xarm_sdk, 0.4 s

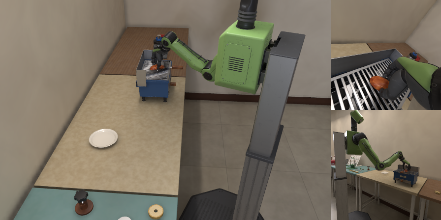R 600 -312 185, 6 8 -100, 79 -61 0, 30, tips 15 25 124, 24 70 125, 6 70 125, -10 42 59. Base. Camera -163 1047 945, 38 -73 -57, -89 -46 -1
arm.set_servo_cartesian([599.8, -311.6, 184.6, 179.9, -5.5, 52.3])
arm.set_gripper_position(263)
arm.move_thumb(15.4, 25.3, 123.8)
arm.move_index(23.6, 69.8, 125.4)
arm.move_middle(5.9, 70.1, 125.1)
arm.move_ring(-10.1, 41.9, 58.9)
base.move(0.0, 0.0, 0.0)

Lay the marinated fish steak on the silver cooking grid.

arm.set_servo_cartesian([599.8, -311.1, 174.7, 179.9, -5.5, 52.3])
arm.set_gripper_position(132)
arm.move_thumb(14.9, 28.9, 123.2)
arm.move_index(23.0, 68.2, 124.8)
arm.move_middle(5.9, 67.8, 124.4)
arm.move_ring(-10.1, 41.1, 59.6)
